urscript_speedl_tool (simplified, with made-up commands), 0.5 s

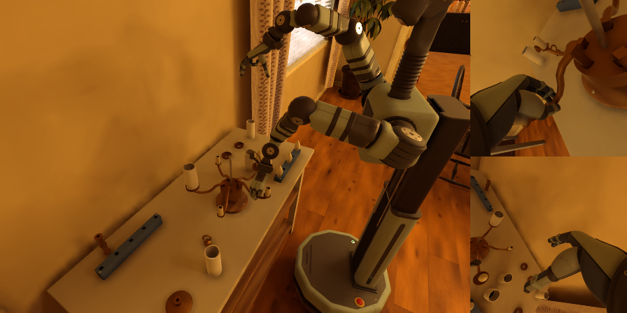R 68 311 938, 0 100 0, -96 0 27, 81, tips 13 -11 103, 20 89 104, 5 90 105, -9 34 55. L 72 759 736, 1 100 -1, 51 0 86, 7, tips 12 -29 104, 21 -48 105, 6 -48 105, -8 -36 47. Base. Camera 1642, -1 60 80, 100 2 0

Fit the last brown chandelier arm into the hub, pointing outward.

right: speedl(in_tool([0.000, 0.000, 0.000, 0.00, 0.00, 0.00]), a=5)
right: rq_move(0)
right: set_thumb([0.000, 0.000, 0.000])
right: set_index([0.000, 0.000, 0.000])
right: set_middle([0.000, 0.000, 0.000])
right: set_ring([0.000, 0.000, 0.000])
left: speedl(in_tool([0.000, 0.000, 0.000, 0.00, 0.00, 0.00]), a=5)
left: rq_move(226)
left: set_thumb([-0.003, 0.031, 0.010])
left: set_index([0.002, -0.012, 0.004])
left: set_middle([0.001, -0.019, 0.008])
left: set_ring([0.000, 0.000, 0.000])
set_base([0.000, 0.000, 0.000])
